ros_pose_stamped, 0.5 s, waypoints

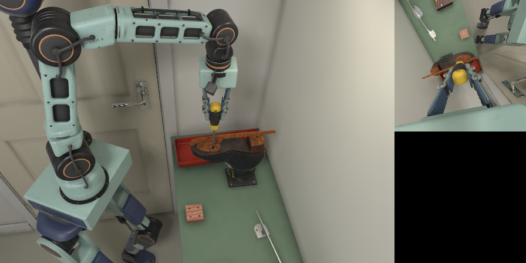R 362 261 1194, 0 0 -100, -93 -36 0, 32. Base. Camera 542 -382 1891, -22 61 -76, 94 34 0
pose: {position: {x: 0.3622, y: 0.2612, z: 1.1943}, orientation: {x: 0.824, y: -0.567, z: -0.002, w: 0.001}}
gripper: {position: 0.0316}
base: {forward: 0.0000, left: 0.0000, turn_left: 0.000}

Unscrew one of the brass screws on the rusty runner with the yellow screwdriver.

pose: {position: {x: 0.3615, y: 0.2609, z: 1.1864}, orientation: {x: 0.824, y: -0.567, z: -0.004, w: 0.001}}
gripper: {position: 0.0000}
base: {forward: 0.0000, left: -0.0002, turn_left: 0.000}
